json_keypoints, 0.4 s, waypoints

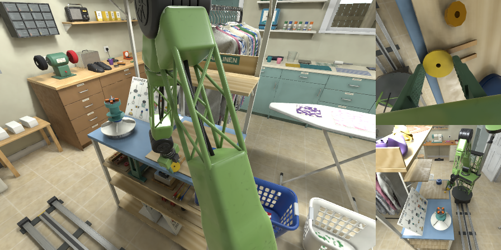R 628 54 19, 22 -24 -95, 67 -67 32, 55. Base. Head -17 33. Camera 25 169 667, 80 -25 -55, -29 -96 0
{"arm": {"points": [601.5, 82.8, 133.0, 602.4, 79.3, 7.4, 652.8, 29.6, 31.3]}, "base": [0.0, 0.0, 0.000], "head": [-0.298, 0.578]}

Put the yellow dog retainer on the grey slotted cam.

{"arm": {"points": [614.4, 90.5, 170.6, 618.3, 84.5, 46.4, 662.2, 41.1, 67.0]}}
